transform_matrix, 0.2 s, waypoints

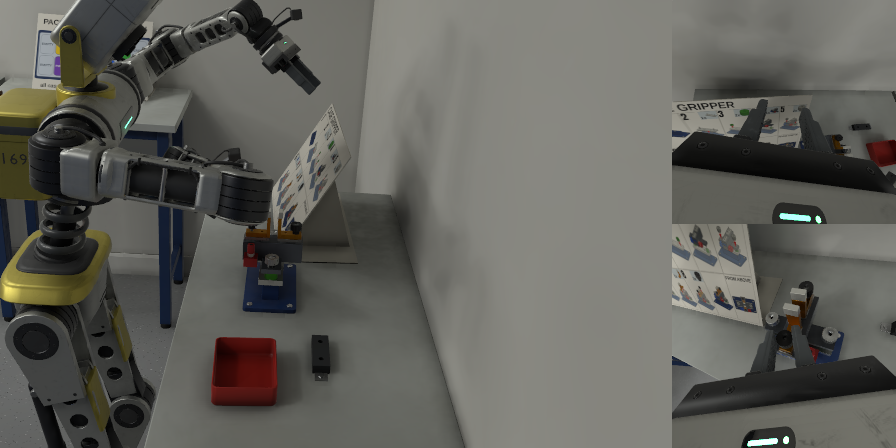R 346 54 169, 67 38 -63, 49 -87 -1, 22. L 462 297 390, 75 -18 -64, -24 -97 0, 45. Base. Camera 391 -1369 821, 8 90 -42, 100 -5 8
right matrix: 0.555 0.490 0.673 0.346 0.306 -0.872 0.382 0.054 0.774 -0.006 -0.633 0.169; gripper: 0.022
left matrix: 0.620 -0.242 0.746 0.462 -0.156 -0.970 -0.185 0.297 0.769 -0.002 -0.640 0.390; gripper: 0.045
base: 0.000 0.000 0.000

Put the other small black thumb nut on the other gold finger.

right matrix: 0.554 0.490 0.673 0.346 0.305 -0.872 0.383 0.055 0.774 -0.007 -0.633 0.166; gripper: 0.000
